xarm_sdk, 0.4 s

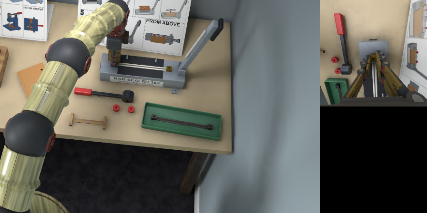R 647 -453 83, -1 0 -100, 93 -36 -1, 15. Camera -391 -116 1665, 44 -24 -86, -30 -95 11
arm.set_servo_cartesian([646.7, -452.8, 82.8, -179.3, 0.2, 68.9])
arm.set_gripper_position(97)

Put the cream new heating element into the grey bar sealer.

arm.set_servo_cartesian([646.4, -453.4, 81.9, -179.4, 0.2, 68.9])
arm.set_gripper_position(208)
